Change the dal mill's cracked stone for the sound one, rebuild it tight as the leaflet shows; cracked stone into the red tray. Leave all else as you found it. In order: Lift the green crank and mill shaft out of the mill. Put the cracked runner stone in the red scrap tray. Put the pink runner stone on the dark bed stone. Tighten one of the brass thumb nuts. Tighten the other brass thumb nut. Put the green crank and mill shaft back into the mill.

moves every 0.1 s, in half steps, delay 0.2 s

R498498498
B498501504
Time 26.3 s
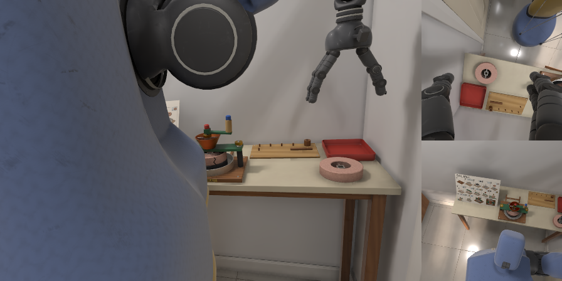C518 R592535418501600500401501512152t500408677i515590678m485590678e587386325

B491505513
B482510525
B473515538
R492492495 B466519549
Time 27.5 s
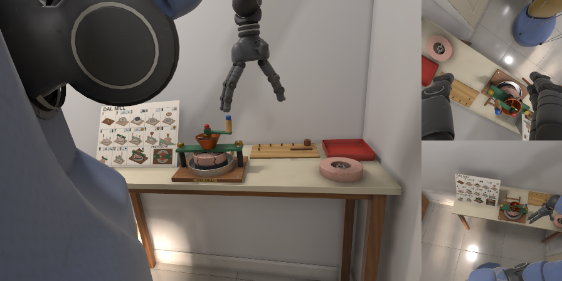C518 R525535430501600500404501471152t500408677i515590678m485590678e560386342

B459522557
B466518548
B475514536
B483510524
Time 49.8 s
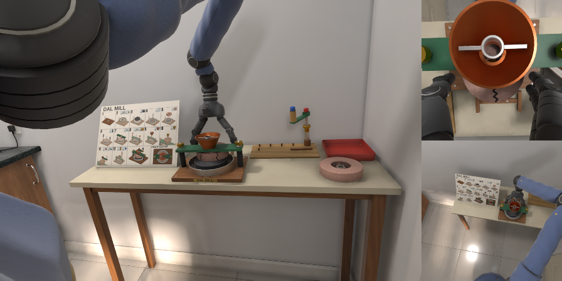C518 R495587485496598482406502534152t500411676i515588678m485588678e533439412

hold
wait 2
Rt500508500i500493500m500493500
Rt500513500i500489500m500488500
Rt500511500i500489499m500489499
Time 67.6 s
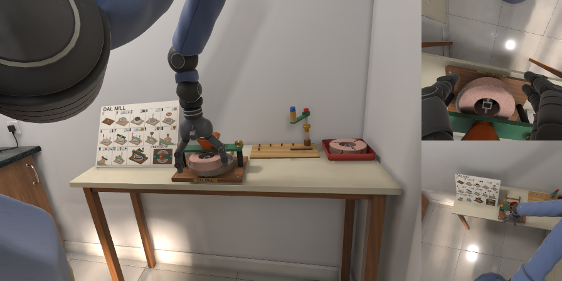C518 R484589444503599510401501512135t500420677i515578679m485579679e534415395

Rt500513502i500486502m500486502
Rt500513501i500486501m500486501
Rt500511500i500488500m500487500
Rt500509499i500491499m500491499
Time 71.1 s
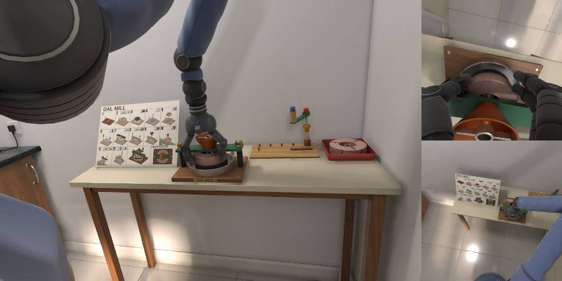C518 R487588457503599510401501512087t500445677i515554678m485555678e533417398

R413438467494436496500e468470499
R404436480494422495500t500497500e470480504
R414438505494412495500e451472510
R430444532492406497500t500499500e433466513
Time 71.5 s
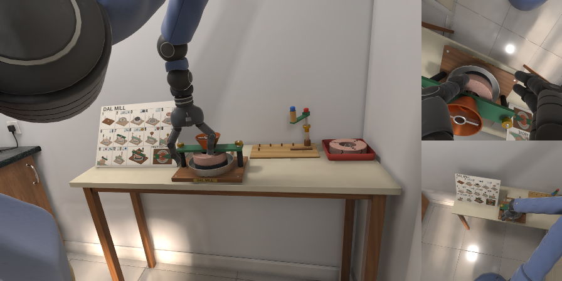C518 R474577449502600509402504482095t500441677i515558678m485559678e527408395

R459456562492408499500e439478517
R487470583494412498500e448492524
R501488592496416500500e448504532
R505504590496418500500
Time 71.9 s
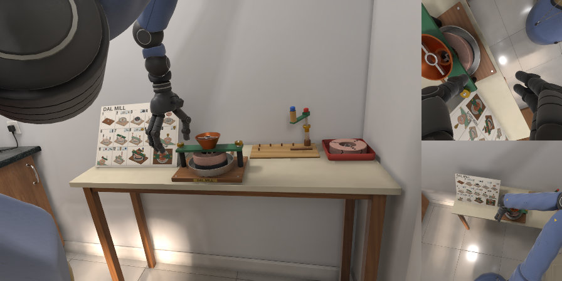C518 R460566456502600505435505424097t500440677i515559678m485559678e513401397

R506522570498430500500e474536548
R508538548500446500500e516560549
R511542531500460502500e536570543
R510536521500472502500e535562535
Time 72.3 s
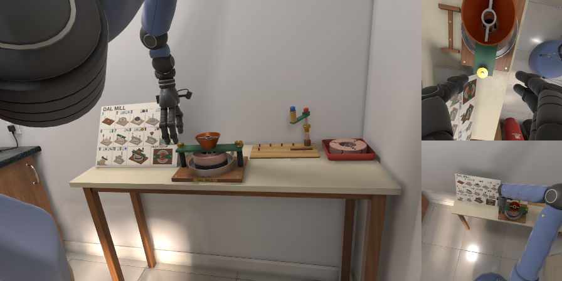C518 R460567475501600501489501401098t500439677i515559678m485559678e503403405

R505520512500484500500e522542524
R500504502502494500500
hold
hold
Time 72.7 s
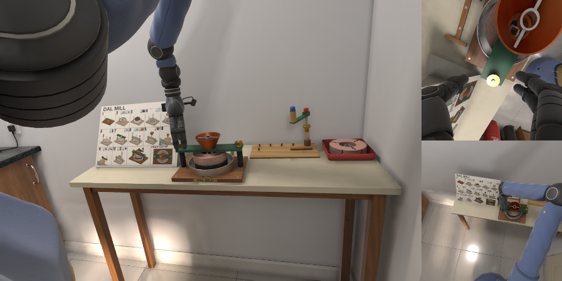C518 R462576481500600499512499401098t500439677i515559678m485559678e509414411

hold
R500498498
hold
hold
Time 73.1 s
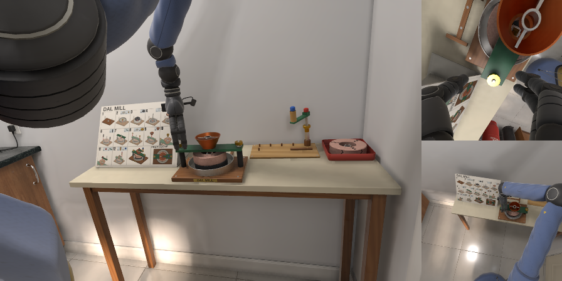C518 R462575480500600500513500401098t500439677i515559678m485559678e510414411

R496504494t500502500i500499500m500498500e503518512
R494510495t500510500i500490500m500489500e509528515
R496508494t500512500i500488500m500487500e509524513
Ri500488500m500488500e503514508
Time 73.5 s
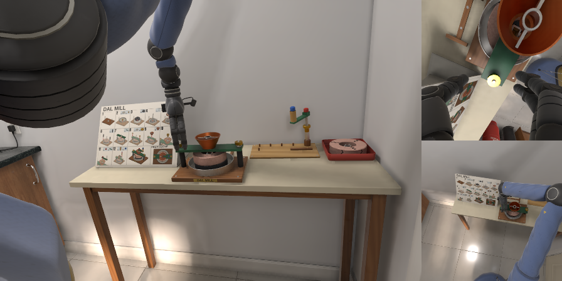C518 R462576480500600500513500401097t500440677i515559678m485559678e510415412

Rt500509500i500488500m500488500
Rt500511500i500488500m500488500
Rt500511500i500488500m500488500
Rt500512500i500488500m500488500
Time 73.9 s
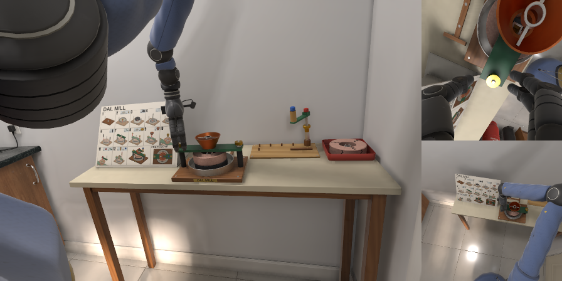C518 R461578480500600500513500401070t500452677i515545678m485544678e512417412

Rt500512500i500488500m500488500
Rt500512500i500488500m500488500
Rt500513500i500487500m500488500
Rt500513500i500488500m500489500
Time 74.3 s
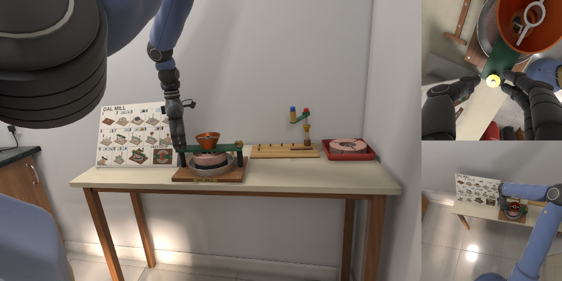C518 R461577480500600500513500401040t500467677i515530678m485530678e512417412

Rt500504499i500497499m500497499
R498498498500504500500t500510495i500491496m500492497e507514507
R498498500500528500500t500521489i500483492m500485493e527532510
R500496500500556500500t500526486i500478490m500481491
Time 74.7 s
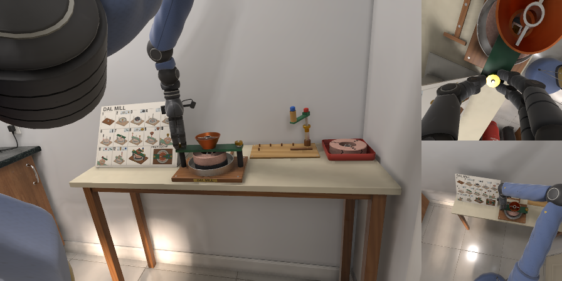C518 R461577480500600500513500401019t500479677i515521679m485519679e512417412

R502496498500582500500m500481491
R500494498500598498500t500526487i500476490m500478491
R500494498500600498500
R500494498500600500500
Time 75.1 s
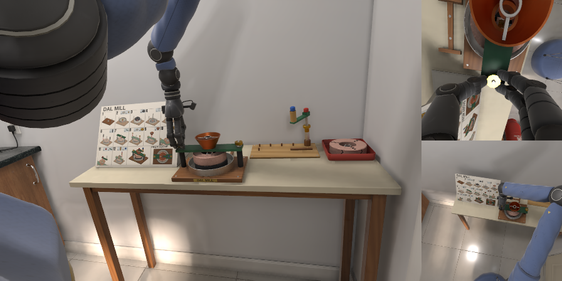C518 R462578480500600500475500403015t500481675i515519677m485518677e518423413

R500494498502600500500
R500494498500600498500
R500494498500600498500
R498494496500600500500
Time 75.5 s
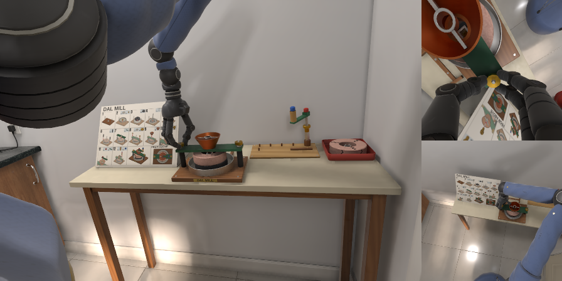C518 R462578480500600500416500446015t500481675i515519677m485518677e526430413

R498494496500598500500
R500494498500594498500
R498496498500568498500
R498494500502530500500
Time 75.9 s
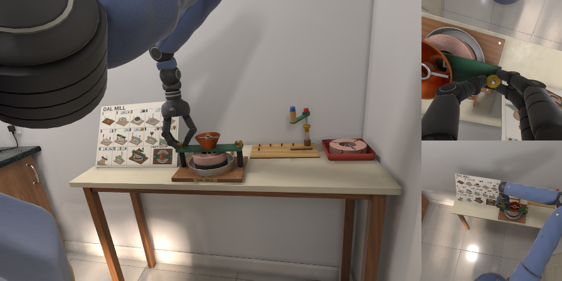C518 R462578479499600500401500516015t500480675i515518677m485518677e532437413

Ri500479491
R500496500500504500500
hold
hold
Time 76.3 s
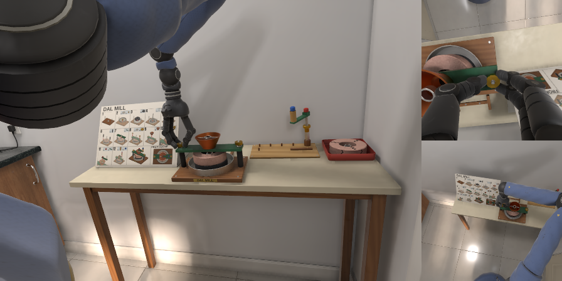C518 R462578479500600500410500543016t500480675i515518677m485518677e534440413

R500494500t500525489i500481492m500480492
R500492500t500512496i500491497m500491497
R500490500t500499500i500501500m500500501
R500486500502500500500t500498500i500502500m500502500
R500468500502488500500t500498499i500502499m500502499
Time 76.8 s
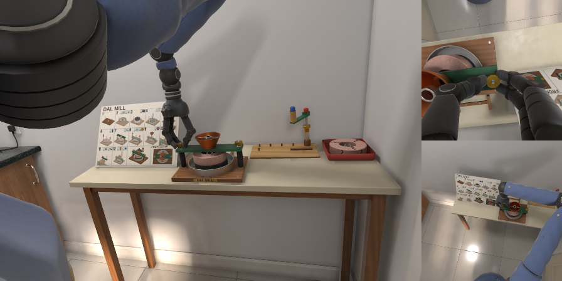C518 R462578479500600500410500544016t500480676i515518678m485518677e533439413

R500446500500472500500t500497499i500502499m500503499
R502426498500452500500t500491500i500509499m500510500
R505420494500438500500i500510501m500510501e490444473
R525442490500426500500t500494501e491444469
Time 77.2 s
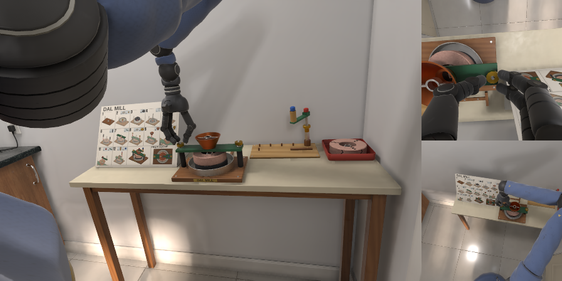C518 R462572480500600500406500534022t500477675i515521677m485521677e534436411

R547472486500416500500t500497501
R559490483500412500500m500502500
R561496483500412500500
R561496483500412500500
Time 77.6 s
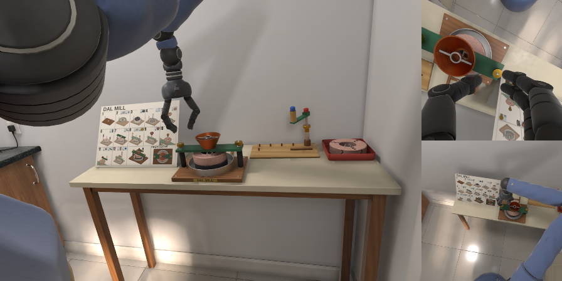C518 R468560478500600500402500480040t500468676i515531678m485530678e534425403

R561494481502410500500
R559494479502412500500
R559496481502412498500e502472474
R561496483500412498500e496468476
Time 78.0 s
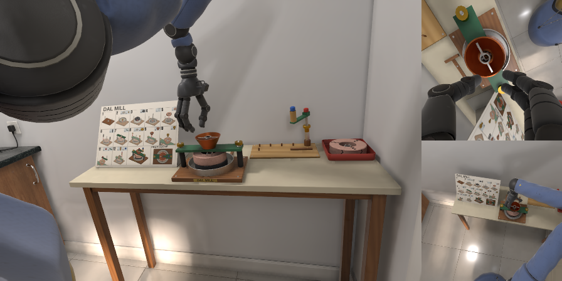C518 R482560475499600500435499424041t500467676i515531678m485532678e540421395

R561496483500412500500e498472476
R561496483500412500500
R561494481502412500500
R561494481502412500500
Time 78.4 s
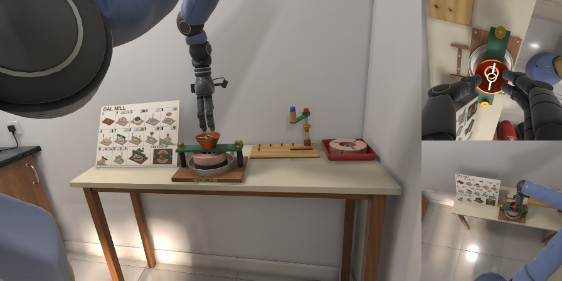C518 R495560471500600500497500400041t500467676i515531678m485532678e540414388

R561496481502410500500
R559500483500410500500
R557506483500410500500e478478498
R545520486500412500500
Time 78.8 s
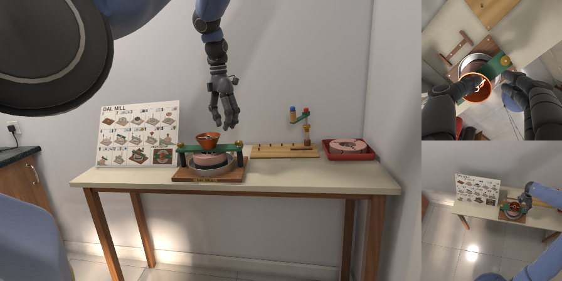C518 R509560468500600500560500420041t500467676i515531678m485532678e539407381

R525546490502420500500
R508564495502434500500
R500558496502448500500
R500540496502464500500
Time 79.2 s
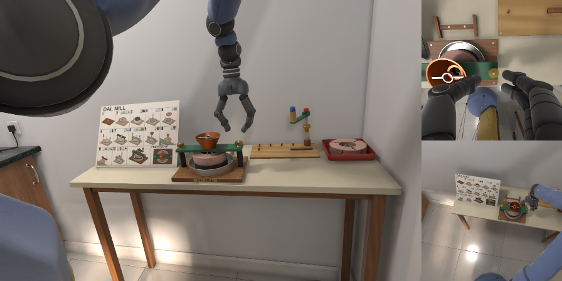C518 R518566465500600500596500473041t500467676i515531678m485532678e534404383

R500516494500482500500
hold
hold
hold
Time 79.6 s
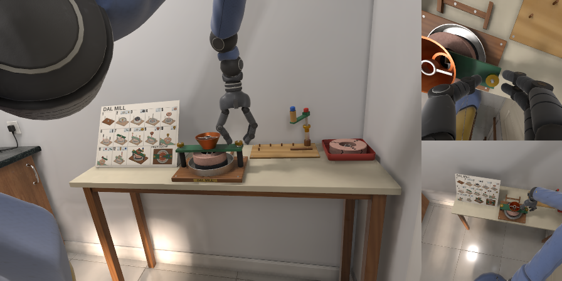C518 R518576465500600500600500501041t500467676i515531678m485532678e533407388

hold
hold
hold
R498504494t500506500i500493500m500494500
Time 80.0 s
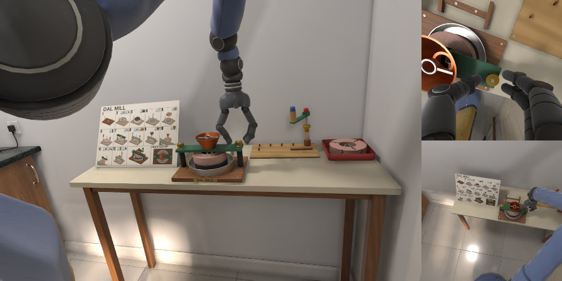C518 R518575465500600500600500501041t500467676i515531678m485532678e533407388

R497512490502502500500t500512500i500488500m500488500
R497510492t500512500i500488500m500488500
Rt500511500i500489500m500488500
Rt500504498i500496498m500498499
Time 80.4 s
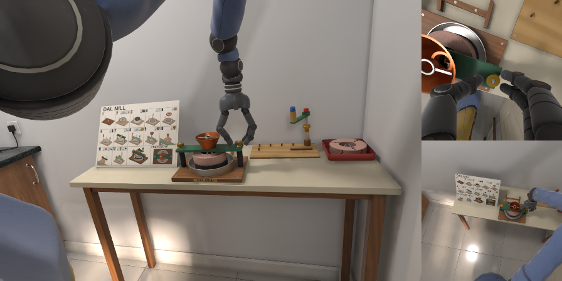C518 R518577464500600500600500500030t500473677i515525678m485526678e533408389

R498498496500504500500t500514493i500488495m500492496
R498498498498528500500t500524487i500480491m500484492
R498496498498556500500t500525487i500478491m500482492
R498496498500580500500t500527487i500475490m500480492
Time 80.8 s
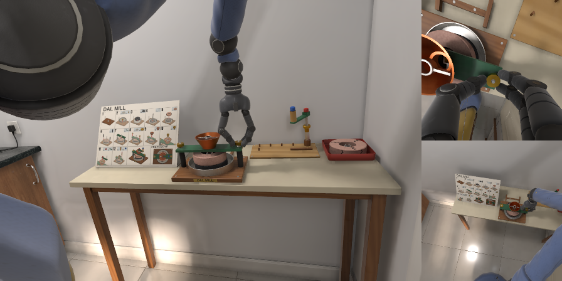C518 R518578464500600500600500499018t500480676i515521678m485519678e534408389

R498496500500596500500t500522491i500479493m500484494e544538494
R498496500500602500500t500521491i500480493
R498496500500604500500t500524489i500478492m500482493
R498496500500604500500t500527487i500476490m500480492
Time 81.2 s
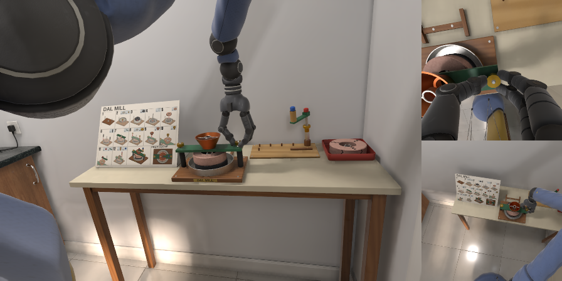C518 R518578465500600500584500446016t500481675i515520677m485518677e541414387

R498496500500604500500
R498496500498604500500e536544497
R498496498498604500500t500526487
R498496498500602498500
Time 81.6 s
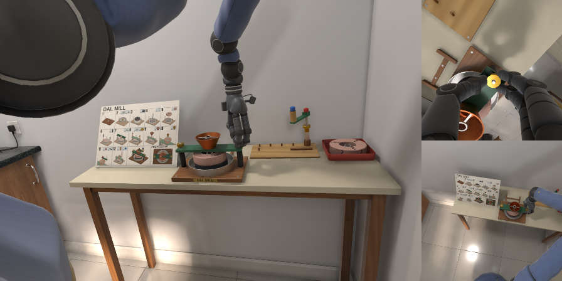C518 R519578465500600500522500403016t500481675i515520678m485519677e551422384

R498498498500592498500
R496498498500556500500
hold
R500498498500506500500i500474490m500487495
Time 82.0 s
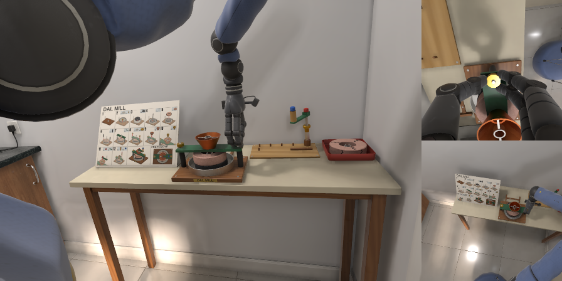C518 R519578465500600500452500412017t500481675i515520678m485519677e557429382

hold
R500496496t500521491i500480493m500491497
Rt500507498i500493498m500497499
R500494496t500499500i500501500m500501500
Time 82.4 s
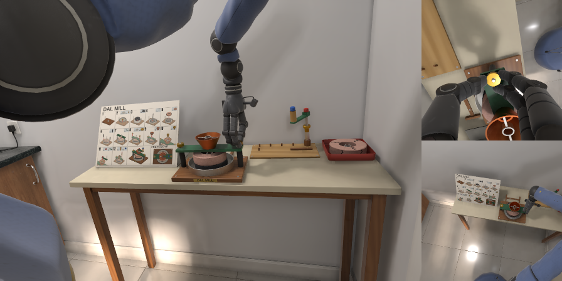C518 R519578466500600499445500417015t500481676i515522678m485514676e558431382

Rt500498500i500502500m500502500
R500488496t500497499i500503499m500503499
R500470496t500497499i500503499m500504499
R502448498502498500500t500487500i500511500m500517501
R512424503502490500500t500479501i500518501m500526502
R529408508500480498500t500475501i500524500m500529502
